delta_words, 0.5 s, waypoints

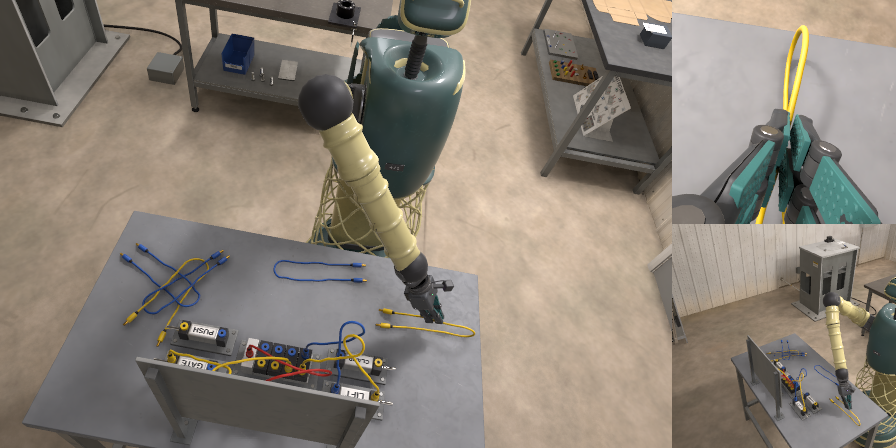R 424 1225 633, 48 86 -17, -33 0 -94, 5. Base. Camera 1299, 9 79 61, 99 -11 0

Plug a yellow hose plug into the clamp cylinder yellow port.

R right 1 down 46 near 1 cw 1 close 4 B500500500
